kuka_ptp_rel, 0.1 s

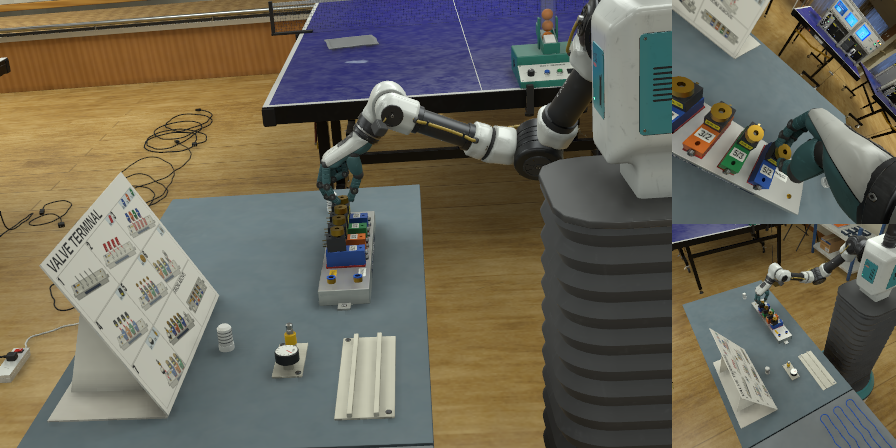R joints 17 31 100 30 -77 5, 521 -383 110, 2 1 -100, 100 1 2, 15, tips 8 32 123, 23 58 123, 6 66 126, -10 41 57, -22 41 52. Torso joints 372. Base. Camera 370 1516 795, 8 -93 -36, -99 -6 -9

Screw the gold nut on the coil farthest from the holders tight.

PTP_REL {A1 0.07, A2 -0.65, A3 0.05, A4 -1.64, A5 -0.28, A6 1.26}
GRIP(0.0)
SET_index({index_x 0.0, index_y 1.1, index_z 0.6})
